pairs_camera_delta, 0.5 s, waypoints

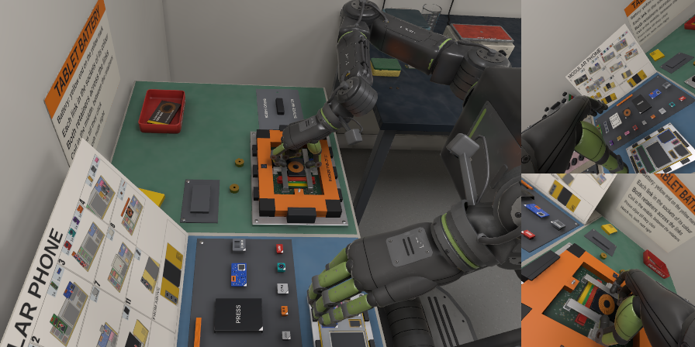R 80 -14 973, -8 71 70, -100 -4 -7, 28, tips 16 17 107, 16 75 108, 7 45 62, -10 43 55, -22 42 51. L 127 146 510, -7 68 73, 100 2 7, 96, tips 15 12 123, 21 -106 124, 4 -106 125, -13 -107 122, -28 -104 102. Base. Camera 710, 7 -68 -73

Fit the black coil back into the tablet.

R: position x=+0 y=-3 z=-3 grip=+2 thumb thumb_x=+0 thumb_y=-1 thumb_z=+0 index index_x=+0 index_y=+2 index_z=+0 middle middle_x=+0 middle_y=-1 middle_z=+5 ring ring_x=+0 ring_y=-3 ring_z=+2 little little_x=+1 little_y=-2 little_z=+2 | L: position x=+0 y=+0 z=+0 rotation rx=+0.0 ry=-0.1 rz=+0.1
